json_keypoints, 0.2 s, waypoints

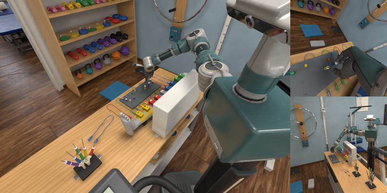R 272 -687 880, 3 2 -100, -13 -99 -3, 22, tips 15 29 124, 21 65 125, 4 65 125, -13 66 122, -27 68 109. Base. Camera 340 265 1577, -4 -73 -68, -100 6 -1
{"arm": {"points": [267.9, -689.2, 1000.2, 274.7, -666.0, 880.8, 269.3, -707.3, 879.8], "thumb": [15.0, 28.5, 123.9], "index": [20.8, 65.3, 125.3], "middle": [3.8, 65.1, 125.1], "ring": [-12.8, 66.0, 122.0], "little": [-27.5, 67.5, 109.4]}, "base": [0.0, 0.0, 0.000]}

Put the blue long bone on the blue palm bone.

{"arm": {"points": [252.7, -713.8, 978.4, 256.3, -693.4, 858.3, 249.7, -734.7, 858.4], "thumb": [15.1, 28.4, 123.9], "index": [20.6, 65.4, 125.3], "middle": [3.8, 65.2, 125.0], "ring": [-12.8, 66.0, 121.9], "little": [-27.4, 67.6, 109.4]}, "base": [-0.2, -0.1, 0.000]}
